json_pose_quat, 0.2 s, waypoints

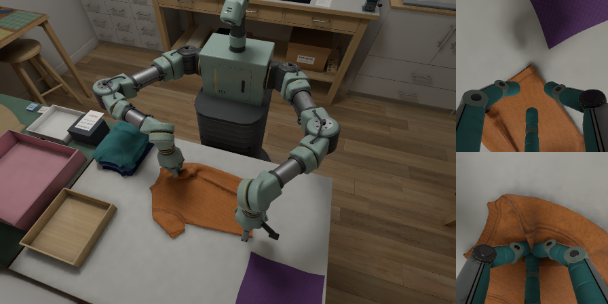R 470 -130 39, 0 0 -100, -8 100 0, 0, tips 0 -10 143, 6 4 142, -4 3 141. L 618 212 85, 0 0 -100, 100 0 0, 37, tips 0 27 147, 23 -13 147, -23 -13 147. Base. Camera 886 226 863, -56 -17 -81, -29 96 0
{"right": {"position": [0.470, -0.130, 0.039], "rotation": [0.002, 0.042, -0.999, 0.001], "gripper": 0.000, "thumb": [0.000, -0.010, 0.143], "index": [0.006, 0.004, 0.142], "middle": [-0.004, 0.003, 0.141]}, "left": {"position": [0.618, 0.212, 0.085], "rotation": [0.001, 0.707, 0.707, 0.001], "gripper": 0.037, "thumb": [0.000, 0.027, 0.147], "index": [0.023, -0.013, 0.147], "middle": [-0.023, -0.013, 0.147]}, "base": [0.000, 0.000, 0.000]}

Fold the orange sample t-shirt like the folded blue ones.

{"right": {"position": [0.476, -0.138, 0.044], "rotation": [0.000, 0.042, -0.999, 0.000], "gripper": 0.021, "thumb": [0.000, 0.012, 0.129], "index": [-0.019, -0.011, 0.120], "middle": [0.018, -0.011, 0.120]}, "left": {"rotation": [0.000, 0.707, 0.707, 0.000], "thumb": [0.000, 0.026, 0.147], "index": [0.022, -0.013, 0.147]}}
